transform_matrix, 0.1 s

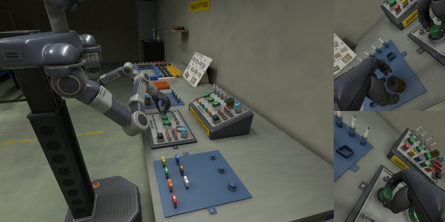R 462 94 49, 0 0 -100, 100 0 0, 24, tips 15 26 124, 24 65 125, 6 65 126, -10 43 56, -22 42 51. L 392 293 59, 0 0 -100, -100 1 0, 59, tips 15 -10 124, 24 -84 125, 6 -84 125, -10 -40 66, -21 -40 59. Base. Camera 286 -843 544, 19 86 -47, 98 -22 -1
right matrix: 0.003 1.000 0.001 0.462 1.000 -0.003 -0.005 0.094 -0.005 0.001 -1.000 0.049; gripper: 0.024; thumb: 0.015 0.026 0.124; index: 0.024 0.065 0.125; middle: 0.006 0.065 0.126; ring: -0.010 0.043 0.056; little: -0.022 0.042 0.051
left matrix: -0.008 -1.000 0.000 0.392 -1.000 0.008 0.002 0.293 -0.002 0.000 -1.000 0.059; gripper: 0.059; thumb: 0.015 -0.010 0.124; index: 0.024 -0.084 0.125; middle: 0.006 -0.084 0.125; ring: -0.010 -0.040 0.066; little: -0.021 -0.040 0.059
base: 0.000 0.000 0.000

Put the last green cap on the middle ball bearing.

right matrix: 0.003 1.000 0.007 0.461 1.000 -0.003 -0.006 0.095 -0.006 0.007 -1.000 0.043; gripper: 0.009; thumb: 0.015 0.038 0.121; index: 0.023 0.061 0.124; middle: 0.006 0.058 0.122; little: -0.022 0.042 0.050
left matrix: -0.008 -1.000 -0.001 0.392 -1.000 0.008 0.002 0.293 -0.002 0.001 -1.000 0.050
